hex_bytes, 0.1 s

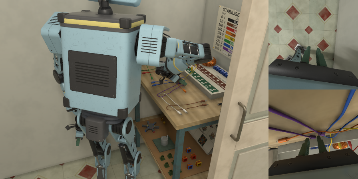R 321 840 1475, 77 61 18, -24 1 97, 26. L -409 1208 1302, -25 97 -7, -14 4 99, 20. Base. Camera 1682, -1 52 86, 100 2 0

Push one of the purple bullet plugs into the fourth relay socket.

814804808800800800C34800800800800800800D0A800800800
